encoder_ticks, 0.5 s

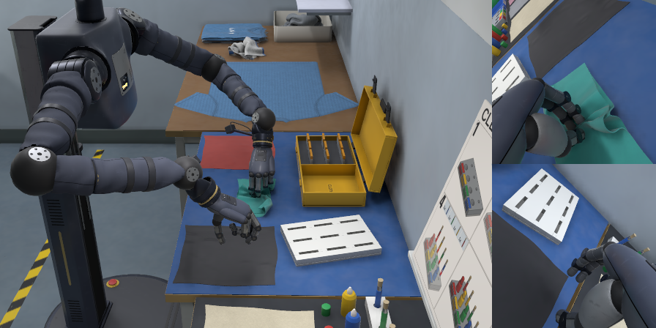R joints 8 81 -29 118 52 -43 33, 456 -365 123, 1 0 -100, 98 19 1, 46, tips 15 16 124, 24 78 125, 6 77 125, -10 40 66, -22 39 60. L joints 55 28 -82 84 87 -49 -47, 481 19 16, 0 0 -100, 1 100 0, 0, tips 15 -40 124, 24 -56 123, 6 -54 126, -10 -43 56, -22 -42 51. Torso joints 735. Base. Camera 583 -1496 946, -8 87 -48, 100 8 -1
2140,2972,1715,3395,2639,1563,2423,46,15,16,124,24,78,125,6,77,125,-10,40,66,-22,39,60,2675,2372,1112,3001,3042,1489,1516,0,15,-40,124,24,-56,123,6,-54,126,-10,-43,56,-22,-42,51,735,0,0,2048

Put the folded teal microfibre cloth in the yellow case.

2141,2971,1715,3394,2640,1562,2422,46,15,16,124,24,78,125,6,77,125,-10,40,66,-22,39,60,2705,2391,1125,3051,3041,1457,1561,0,19,-70,109,21,-47,119,5,-36,116,-11,-44,55,-22,-42,51,735,0,0,2048
